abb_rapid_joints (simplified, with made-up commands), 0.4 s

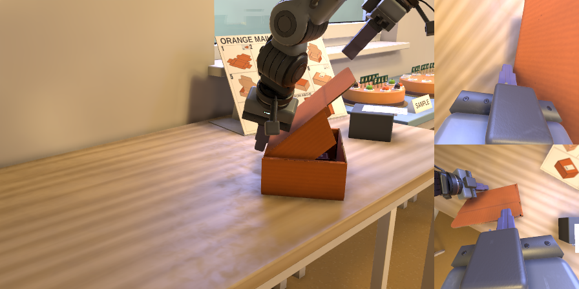R joints -11 5 -42 106 38 -53 -8, 419 -37 1038, 62 11 -78, 16 -99 -1, 0. L joints 47 6 -100 24 -20 13 27, 569 93 859, 29 -43 -86, -96 -17 -24, 0. Torso joints 781. Base. Camera 323 939 1133, 36 -88 -30, -93 -38 0
T_ROB_R: MoveAbsJ [-10.7,4.9,-41.6,105.9,38.3,-53.0,-7.6], v10, fine, tool0;
T_ROB_R: g_MoveTo 0.0;
T_ROB_L: MoveAbsJ [47.1,6.4,-99.9,23.9,-20.3,13.2,27.4], v10, fine, tool0;
T_ROB_L: g_MoveTo 0.0;
Set_torso [781.5];
Set_base [0.0,0.0,0.0];

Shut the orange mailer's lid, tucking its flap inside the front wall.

T_ROB_R: MoveAbsJ [-5.2,-4.2,-48.8,92.1,46.1,-50.7,-9.9], v300, fine, tool0;
T_ROB_R: g_MoveTo 0.2;
T_ROB_L: MoveAbsJ [47.0,6.5,-99.8,24.1,-20.0,13.1,27.4], v10, fine, tool0;
T_ROB_L: g_MoveTo 0.4;
Set_base [0.1,-0.1,0.0];
